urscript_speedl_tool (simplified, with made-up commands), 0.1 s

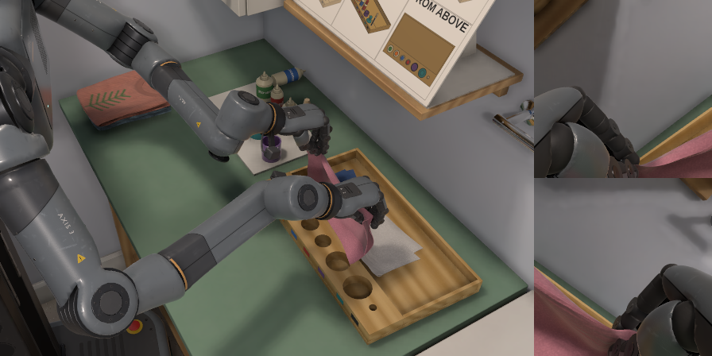R 180 856 797, 33 93 17, 82 -37 43, 0, tips 15 38 124, 24 51 125, 6 50 125, -13 48 121. L 103 828 959, 33 93 18, -82 38 -43, 0, tips 17 -39 123, 24 -49 124, 6 -49 123, -13 -47 121. Camera 991, -1 69 72, 100 1 0

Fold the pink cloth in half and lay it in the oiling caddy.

right: speedl(in_tool([0.002, 0.041, 0.030, 0.00, 0.00, 0.00]), a=5)
right: rq_move(255)
right: set_thumb([0.000, 0.000, 0.000])
right: set_index([0.000, 0.000, 0.000])
right: set_middle([0.000, 0.000, 0.000])
right: set_ring([0.000, 0.000, 0.000])
left: speedl(in_tool([-0.003, -0.039, 0.030, 0.00, 0.00, 0.00]), a=5)
left: rq_move(255)
left: set_thumb([0.000, 0.000, 0.000])
left: set_index([0.000, 0.000, 0.000])
left: set_middle([0.000, 0.000, 0.000])
left: set_ring([0.000, 0.000, 0.000])
